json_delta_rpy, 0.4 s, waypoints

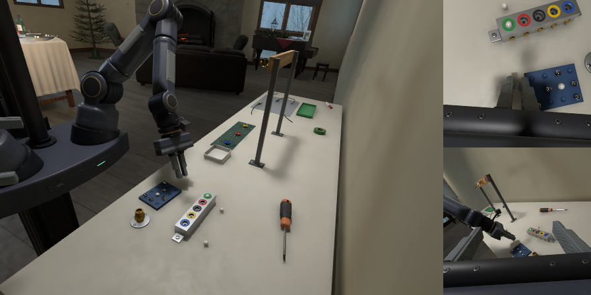R 362 -217 279, 57 82 -7, 75 -56 -36, 110. L 455 132 55, 44 -19 -88, -39 -92 0, 11. Camera 797 -365 493, -34 80 -49, 89 44 9

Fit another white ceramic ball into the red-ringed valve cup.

{"right": {"position": {"x": 0.3, "y": 0.2, "z": 0.0}, "rotation": {"roll": 0.0, "pitch": -0.1, "yaw": 0.0}}, "left": {"position": {"x": 87.5, "y": -40.8, "z": 3.4}, "rotation": {"roll": -0.7, "pitch": -1.4, "yaw": -0.8}, "grip": 0.08}}
